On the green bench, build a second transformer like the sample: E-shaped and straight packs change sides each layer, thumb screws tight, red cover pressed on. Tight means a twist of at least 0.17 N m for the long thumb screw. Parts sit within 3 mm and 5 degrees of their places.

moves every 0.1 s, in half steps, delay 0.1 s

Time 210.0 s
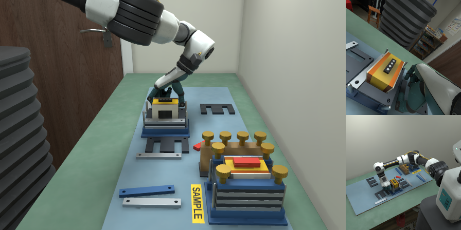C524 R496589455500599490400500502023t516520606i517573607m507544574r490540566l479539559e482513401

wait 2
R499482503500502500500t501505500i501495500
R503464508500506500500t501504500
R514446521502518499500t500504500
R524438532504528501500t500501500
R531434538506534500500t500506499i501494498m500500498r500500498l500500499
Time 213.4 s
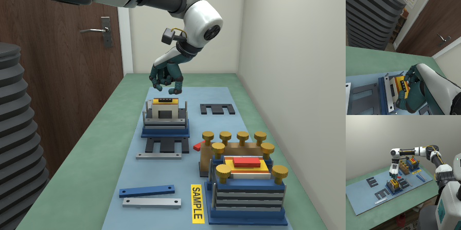C524 R495567431496600496428500570015t517525606i517568608m506544574r490540566l479539560e457493380

B523534420
B522532423
B521531427
B520529432
B518526438
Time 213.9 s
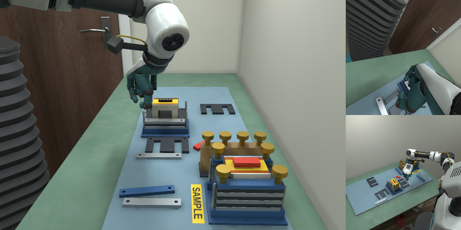C524 R479567409495600498451500587015t517525606i517568608m506544574r490540566l479539560e427493371

B516523445
B513520453
B510516463
B507512473
B505507483
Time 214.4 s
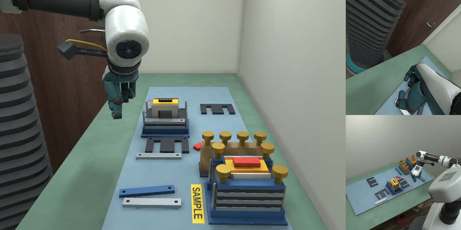C524 R466567397495600499468500595015t517525606i517568608m506544574r490540566l479539560e405493370

hold
hold
hold
hold
hold
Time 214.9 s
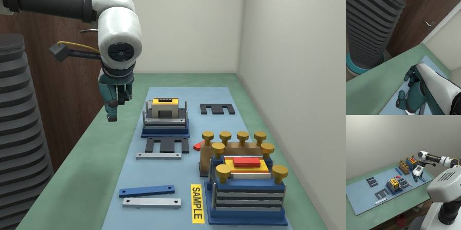C524 R465567396495600499469500595015t517525606i517568608m506544574r490540566l479539560e404493370

R512522509499510498500
R529550515501520496500
R543576518501530496500
R549582516500534494500
R547580517500532494500
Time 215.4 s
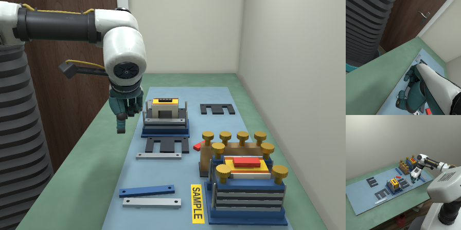C524 R473580399497600500486500599015t517525607i517568608m506544574r490540566l479539560e404513376

R541570513500528494500
R529556509499520496500
R517544505499514496500
R508524504
hold
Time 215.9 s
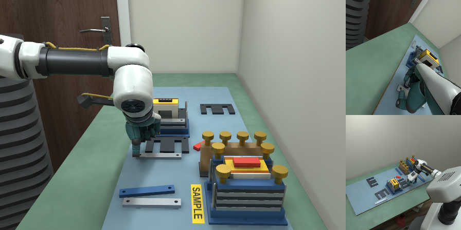C524 R480593400500600500502500600015t517525607i517568608m506544574r490540566l479539560e406524385

hold
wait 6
R497496499
hold
hold
hold
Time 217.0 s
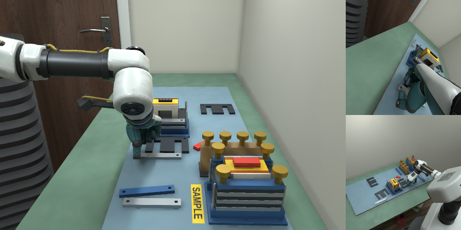C524 R480594400500600500502500600015t517525606i517568608m506544574r490540566l479539560e407525385

R498500501
R500508500
R500516500
R500520500
R500516500
R498508501
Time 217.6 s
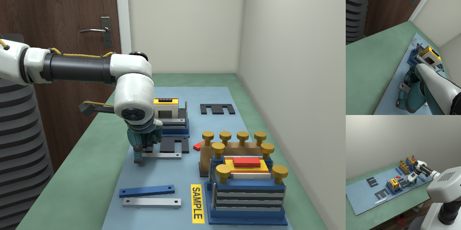C524 R481597400500600500502500600015t517525607i517568608m506544574r490540566l479539560e408526388

R497502503
R496502501
Rt500505500i500495500
hold
hold
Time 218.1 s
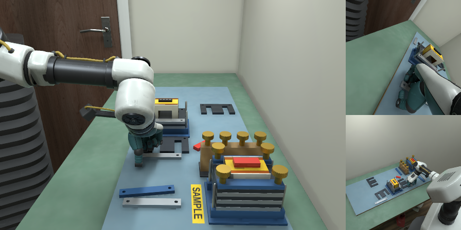C524 R481599400500600500502500600014t517526606i517568607m506544574r490540566l479539560e409527390

Ri501496501
Rt501502500i501496501
Rt500498500i500495500
Rt500496500i500497500
Rt501506497i501494497m500500499r500500499l500500499
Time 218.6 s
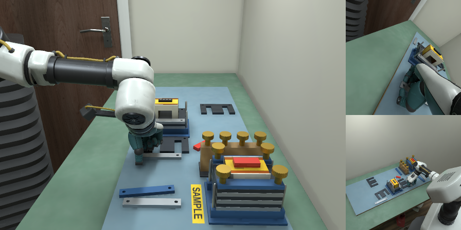C524 R481599400500600500502500600008t517530607i518562608m506544574r490540566l479539560e409527390

Rt502515493i503487493m500500497r500500497l500500497
Rt503522490i504482489
Rt502519490m500500497r500500497
Rt502520490i503481489m500500497r500500497l501501498
R496500501m500500497l501501498
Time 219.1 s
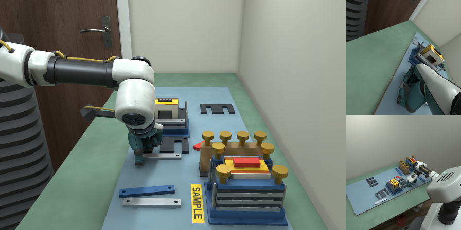C524 R481599400500600500502500600006t518531606i518561607m506544571r490540563l479539557e409527390

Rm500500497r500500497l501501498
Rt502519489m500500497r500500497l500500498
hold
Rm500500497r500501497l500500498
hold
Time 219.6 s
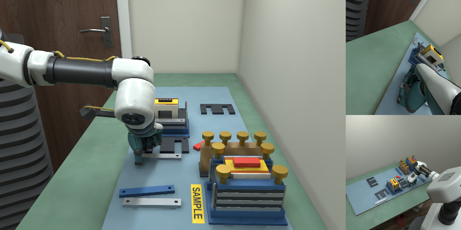C524 R481599400500600500502500600006t518532606i518561608m506544566r490540558l479540553e409527390

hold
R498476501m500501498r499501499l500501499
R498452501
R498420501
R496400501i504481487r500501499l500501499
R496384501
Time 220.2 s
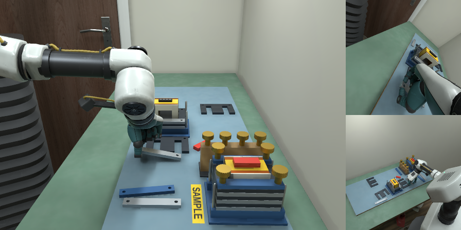C524 R481592399500600500502500600006t518532607i518561608m506545563r490542557l478541552e407523385

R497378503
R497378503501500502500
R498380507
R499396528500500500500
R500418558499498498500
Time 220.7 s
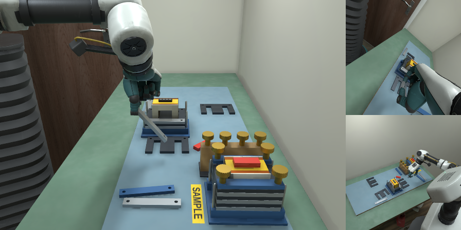C524 R481564400500600499502501600006t518532607i519561608m506545563r490542556l478542551e405501372

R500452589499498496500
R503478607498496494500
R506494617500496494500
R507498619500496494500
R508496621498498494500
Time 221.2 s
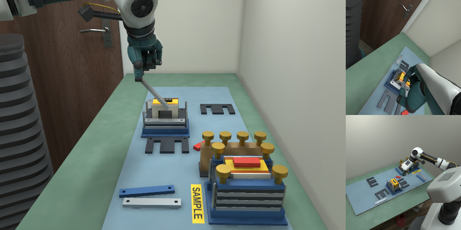C524 R482553420503600498500502600006t518532607i519561608m506545563r490542556l478542551e408505375

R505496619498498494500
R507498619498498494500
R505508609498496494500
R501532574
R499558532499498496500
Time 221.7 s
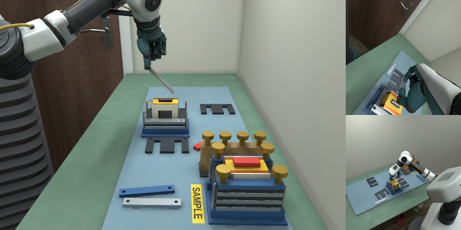C524 R484554449507600497498503600006t518532607i519561608m506545563r490542556l478542551e415530399

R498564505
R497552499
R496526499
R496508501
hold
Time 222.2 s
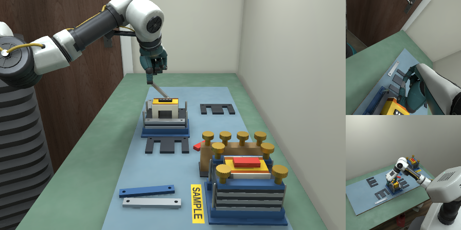C524 R485567453508600496497504600006t518532607i519561608m506545563r490542556l478542551e412537406

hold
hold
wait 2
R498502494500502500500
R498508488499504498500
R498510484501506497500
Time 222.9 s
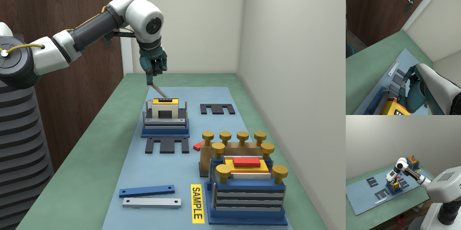C524 R485567453508600496497504600006t518532607i519561608m506545563r490542556l478542551e412537406

R499510485501506497500
R498518490
R499524496500504500500
R498528501
R496528501
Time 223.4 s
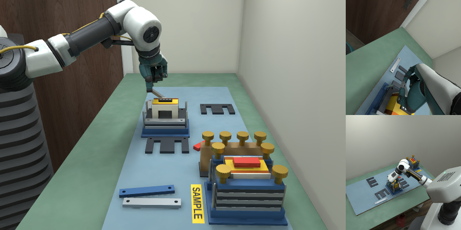C524 R485572449509600497501503600006t518532607i519561608m506545563r490542556l478542551e409538403

R496528501500502500500
R498528501
R498526501500504500500
R498524501500506500500
R498522501500506500500
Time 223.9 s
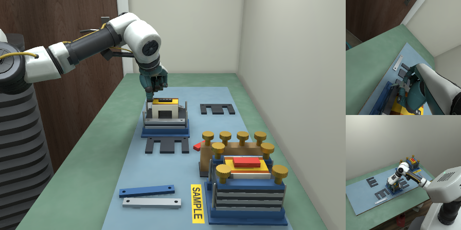C524 R485579449509600497503503600006t518532607i519561608m506545563r490542556l478542551e407540404

R497518499500506500500
R497510499
R498502501
hold
hold
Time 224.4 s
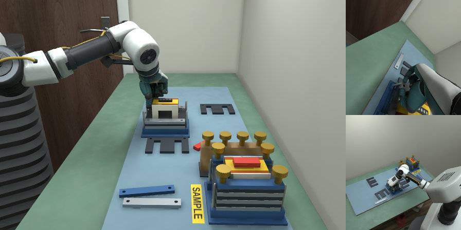C524 R485584449509600496507503600006t517532607i519561608m506545563r490542556l478542551e406542405

hold
R498498501
R498502501500502500500
R498504501500504500500
R498506501500504500500
R498506501500504500500
R497506499
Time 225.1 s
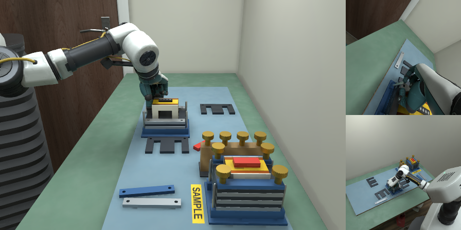C524 R485585449509600496509503600006t517532607i519561608m506545563r490542556l478542551e405542405

R497506499
R497508499500500500500
R498496501
hold
hold
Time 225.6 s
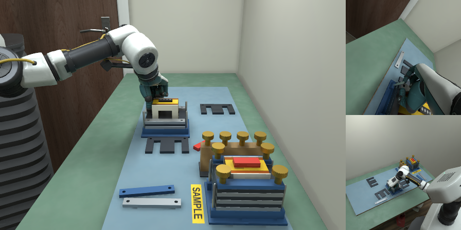C524 R485586449510599496510503599006t517532607i519561608m506545563r490543555l478542551e405543405

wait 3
R497498499t502513493i502487492
Rt500503499i500496499
Rt500498500i500501500
Rt500496502i499504500
Rt500496500i500504500
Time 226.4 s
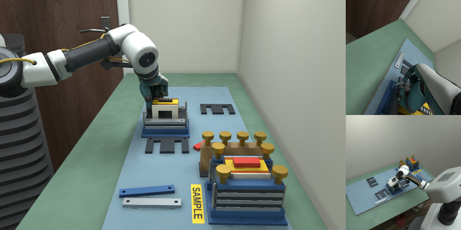C524 R485586449509599496510503599007t517531607i519561608m506545563r490543555l478542551e405543405

hold
hold
hold
R498494501
R496482501
R498472501
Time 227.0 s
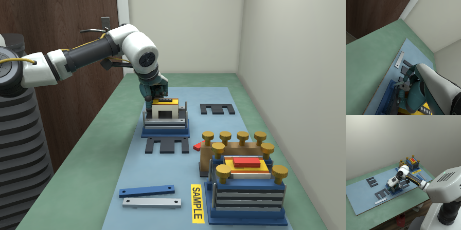C524 R485585449509600496510503599012t517527607i519565608m506545563r490543556l478542551e405542405

R498476501
Ri499501500m500499504r500500503l500498503
Rm500499506r500499504l500499503
Ri499501499m500500507r500498507l501498506
Rm500500506l501500504
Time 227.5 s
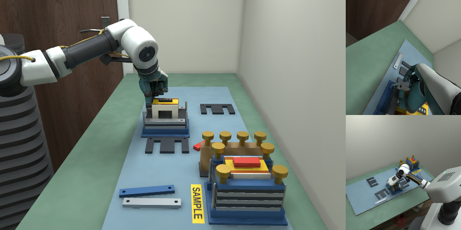C524 R485582449509600496510503599012t517527607i518566608m506544566r490542558l478541553e405541403

Rm500500505r500500504l500500503
Rt500501499m500499504r500500502l500500502
Rr500500502
Rm500500501r500500502
Rr500500502l500500501
hold
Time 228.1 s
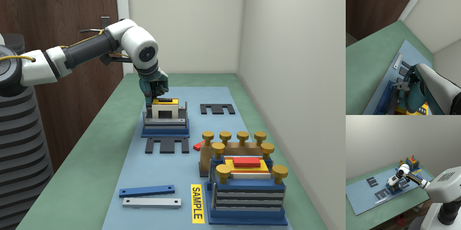C524 R485582449509600496510503599011t517528606i518566607m506543574r490541565l478540558e405541404

hold
R499474503t499491502i498508500l501499501
R501448508501498502500t499490502
R510426528502494506500i499507500
R522424549502492510500t500497499
R537452578503490514500
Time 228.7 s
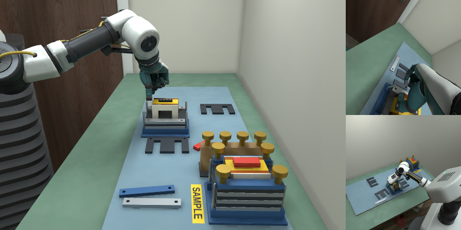C524 R485574451508600497508502600024t516519608i516574608m506544574r490541566l479539560e409539404

R542492593503488514500
R535544585501486515500
R525580563501486515500
R513596536500490513500
R505588515501492508500
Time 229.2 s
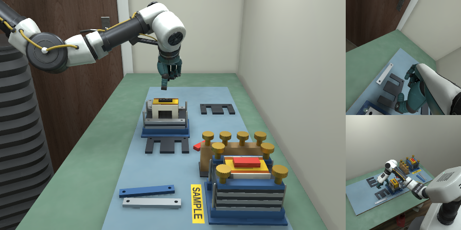C524 R494577469495600499498501600025t517519607i517574608m506544574r490541566l479539560e422537433

R499574504
R496554501
R496530501
hold
hold
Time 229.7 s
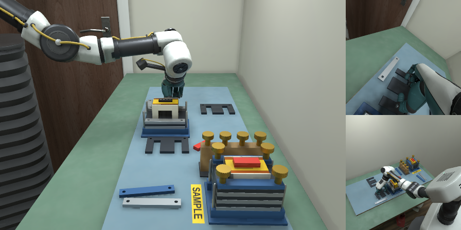C524 R495594472491600500494500600025t517519607i517574608m506544574r490541566l479539560e426533441

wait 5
R496496499
hold
hold
hold
R497504499
R497512497
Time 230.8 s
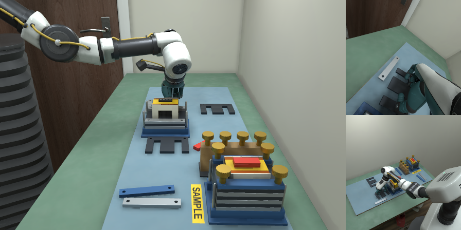C524 R495594471491600500494500600025t517519607i517574608m506544574r490541566l479539560e426533441

R497518499
R498518501
R496512501
Rt499500500
Rt500510500i501490500
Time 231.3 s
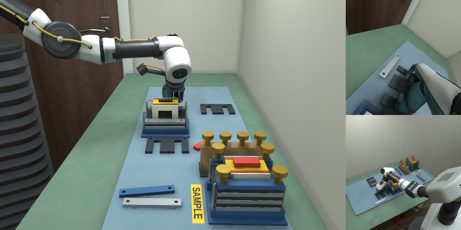C524 R495597471492600499494500600025t518519606i517574608m506544574r490541566l479539560e427531442

Rt499504500i500496499r500500499l500500499
Rt500509498i501491497m500500497r500500497l500500498
Rt500505498i501495497l500500497
Rt500507499i501493498m500500497r500500497
Rt500509498i501492497m500500497r500500497l501500498
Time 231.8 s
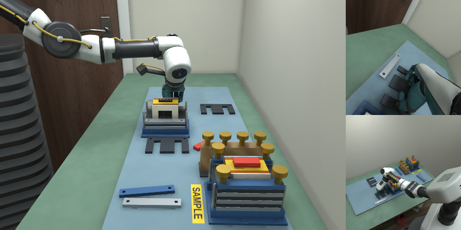C524 R495598471492600499494501600020t517522605i517571607m506544571r490541563l479539557e427531443

Ri501491497m500500497l501501498
Rt500510498i502490497m500500497r500501498
hold
Rt500511497i502488496m500500498r500501498l500501498
hold
Rt500513496i502487495r500501498
hold
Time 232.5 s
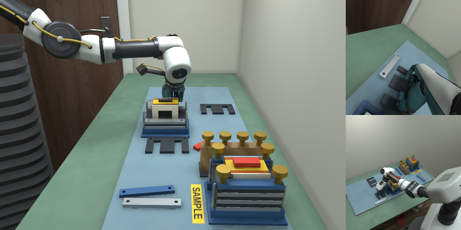C524 R495598471492600499494500600019t518523606i517571607m506544566r490542559l479541554e427531443

Rt500514496i502486495m500501499l500500499
hold
Rt500515496i502485494m500501498r499500499
Rt501516495i503484493
hold
Rt501517495i503483493m500500499r500501498l500501499
hold
Rt501518494i503482492m500500499
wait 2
R494484500
R494460500
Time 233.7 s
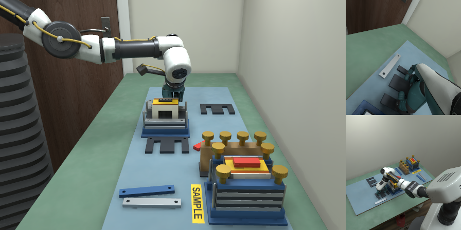C524 R495598471492600499494500600020t518523606i517571607m506545563r490543556l478542551e427531443

R496424499
R497400499502502499500
R496404495500510500500
R496424489500522500500
R497440469500538500500
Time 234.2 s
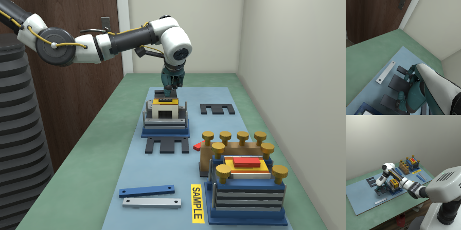C524 R495580470492600500499500600020t517523607i517571608m506545563r490543556l478542551e423536435

R497448452500552500500
R497458433500562500500
R496470425501564502500
R496482418500566500500
R496490418500566500500
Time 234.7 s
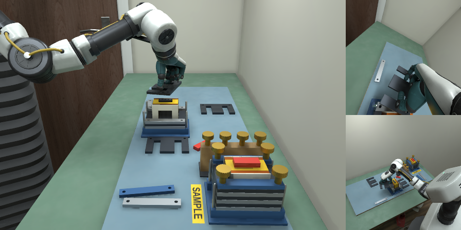C524 R495572458492600503539501592020t517523607i517571608m506545563r490543556l478542551e415539416

R496494418500566500500
R497494416500566500500
R498494418502566499500t501519492i502483493m500500499l500500499
R497494416500566500500
R495494417500566500500
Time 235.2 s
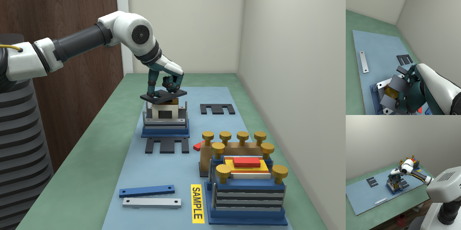C524 R495571437495600507582500557020t517523607i517571608m506545563r490543556l478542551e403534392

R496498418500566500500
R496508431500560500500
R497520444500552500500
R498534467500538500500
R498544484500522500500
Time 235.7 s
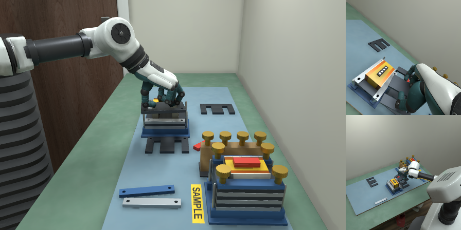C524 R494573419499600509600500508019t517523607i517571609m506545562r490543556l478542551e396526379

R499548496498510501500
R498542501
R499526503
hold
R498494501499500498500
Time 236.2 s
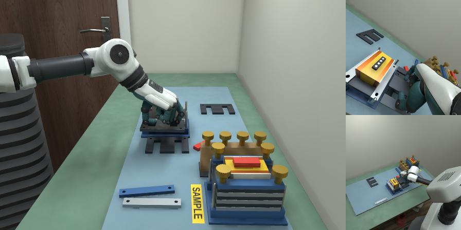C524 R494584417499600509600501498019t517523607i517571609m506545562r490543556l478542551e393536386

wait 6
R499494503
hold
hold
hold
R501490504504498499500
R503484508508496497500
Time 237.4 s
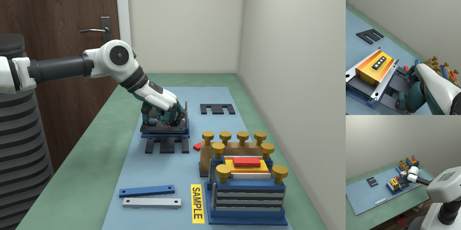C524 R494584417500600508600500498019t517523607i517571609m506545562r490543556l478542551e393536386

R502486510
R500492513
R500498511501500497500
R499500504
R498504501
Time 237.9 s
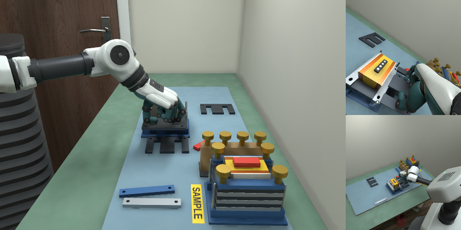C524 R495583419502599512600498500019t517523607i517571609m506545562r490543556l478542551e393536386

R496504501
hold
Rt500518492i503482491
hold
hold
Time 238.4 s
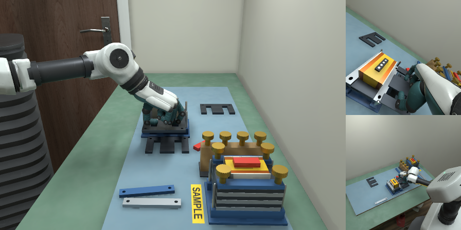C524 R495585419502599512600498500019t517523607i517571609m506545562r490543556l478542551e393537386

hold
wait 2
R498494501500502500500
R498494501499506498500
hold
hold
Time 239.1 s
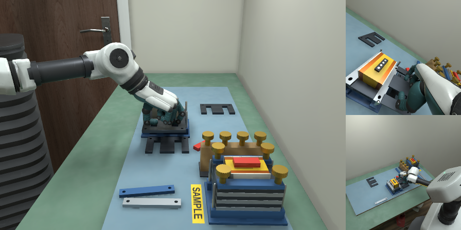C524 R495585419502599512600498498019t517523607i516571609m506545562r490543556l478542551e392537387

hold
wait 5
R499494504499502498500
R498494507499504498500
R497494510
R498494511
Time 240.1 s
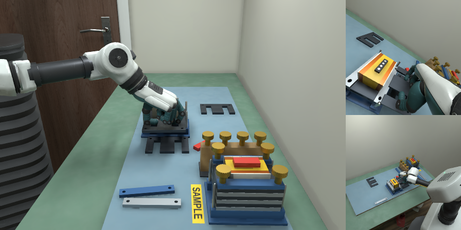C524 R495585419504599512600497496019t516523607i516571609m506545562r490543556l478542551e392538387

R500494511
R500494511
R500494511
R498494511
R498494511
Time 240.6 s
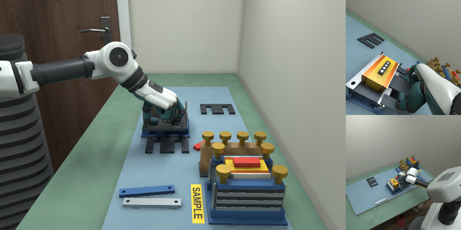C524 R495585422504599512600497495019t516523607i516571609m506545562r490543556l478542551e392540390

R498494513
R498494513
R498494513
R498496511
R498496513
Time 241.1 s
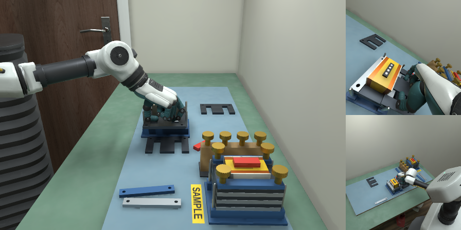C524 R495585424504599512600497495019t516523607i516571609m506545562r490543556l478542551e392542392

R498494513
R498494513
R498494511
R498494511
R498494513
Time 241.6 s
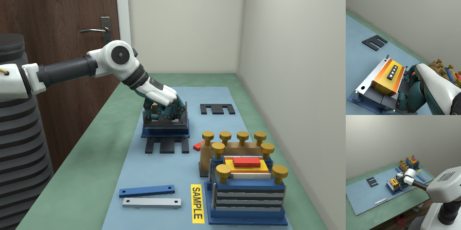C524 R495585427504599512600497495019t516523607i516571609m506545562r490543556l478542551e393544395

R498494513
R498494513
R500496511
R498500507
R498502501
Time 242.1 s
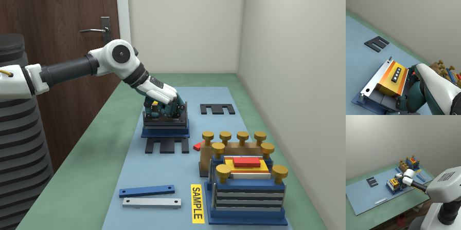C524 R495585430504599512600497496019t516523607i516571609m506545562r490543556l478542551e393546398

R498502501
R498504501
R498494501
hold
Rt502518492
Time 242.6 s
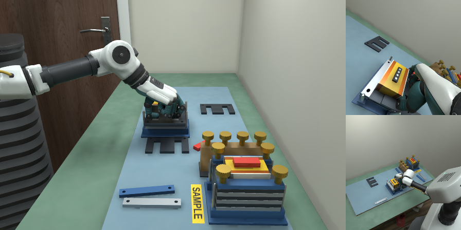C524 R495585430504599512600497495019t516523607i516571609m506545562r490543556l478542551e393546398

hold
hold
hold
R499498503t501513495i502487494
Rt500504499i500496499
Rt500499500i500501500
